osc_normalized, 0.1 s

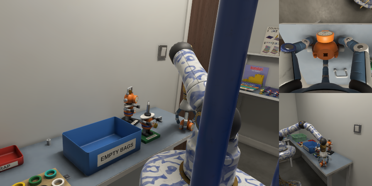R 528 -321 828, -1 -1 -100, 21 98 -1, 77, tips 0 -47 146, 40 23 146, -40 23 146. Base. Camera -282 422 1305, 85 -45 -28, -46 -89 6

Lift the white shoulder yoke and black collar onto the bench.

[0.001, 0.000, 0.042, 0.000, 0.000, 0.000, -0.10, 0.000, 0.000, 0.000, 0.000, 0.000, 0.000, 0.000, 0.000, 0.000, 0.000, 0.000, 0.000]
